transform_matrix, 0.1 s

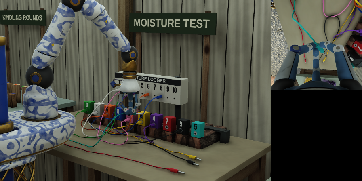R 367 -220 957, 0 -2 -100, 92 -40 1, 8, tips 0 -11 145, 14 9 146, -9 2 143. Base. Camera -921 -1345 1364, 75 64 -18, 65 -76 1
matrix: 0.401 0.916 0.002 0.367 0.916 -0.400 -0.017 -0.220 -0.015 0.008 -1.000 0.957; gripper: 0.008; thumb: 0.000 -0.011 0.145; index: 0.014 0.009 0.146; middle: -0.009 0.002 0.143
base: 0.000 0.000 0.000

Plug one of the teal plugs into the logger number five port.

matrix: 0.244 0.970 0.011 0.402 0.970 -0.244 -0.010 -0.186 -0.007 0.013 -1.000 0.972; gripper: 0.000; thumb: 0.000 -0.005 0.142; index: 0.000 0.000 0.138; middle: 0.000 0.000 0.139
